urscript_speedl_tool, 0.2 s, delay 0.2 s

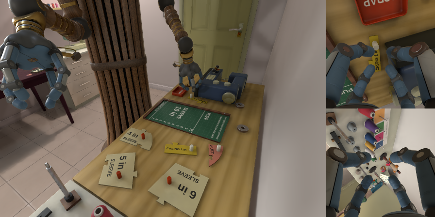R -319 182 350, 24 67 -70, -1 -72 -69, 60, tips 0 -40 179, 39 0 179, 0 39 179, -39 0 179. L 167 468 962, 20 97 15, -7 -13 99, 41, tips 0 30 179, 31 0 179, 0 -31 179, -29 -1 178. Base. Camera 557, -3 55 84, 100 5 0

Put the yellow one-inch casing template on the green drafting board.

speedl(in_tool([0.003, 0.000, 0.001, 0.00, 0.00, 0.00]), a=5) # right
rq_move(177) # right
set_thumb([0.000, 0.000, 0.000]) # right
set_index([0.000, 0.000, 0.000]) # right
set_middle([0.000, 0.000, 0.000]) # right
set_ring([0.000, 0.000, 0.000]) # right
speedl(in_tool([0.007, 0.002, 0.028, 0.03, 0.00, 0.30]), a=5) # left
rq_move(201) # left
set_thumb([0.000, 0.000, 0.000]) # left
set_index([0.000, 0.000, 0.000]) # left
set_middle([0.000, 0.000, 0.000]) # left
set_ring([0.000, 0.000, 0.000]) # left
set_base([0.000, 0.000, 0.00])
